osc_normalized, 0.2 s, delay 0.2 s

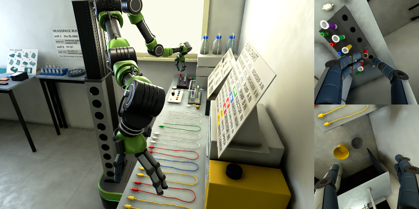R 341 -878 323, 17 -27 -95, 91 -33 26, 126, tips 0 -75 146, 12 74 147, -12 74 147. L 408 636 133, 0 0 -100, -76 65 0, 24, tips 0 21 146, 12 -20 146, -12 -20 147. Base. Camera 458 -1247 757, -13 87 -47, 99 13 -3

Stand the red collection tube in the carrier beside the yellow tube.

[0.000, 0.000, 0.000, 0.000, 0.000, 0.000, -1.00, 0.000, 0.000, 0.000, 0.000, 0.000, 0.000, 0.000, 0.000, 0.000, 0.000, 0.000, 0.000, 0.000, 0.000, 0.000, 0.62, 0.000, 0.000, 0.000, 0.000, 0.000, 0.000, 0.000, 0.000, 0.000, 0.000, 0.000, 0.000]
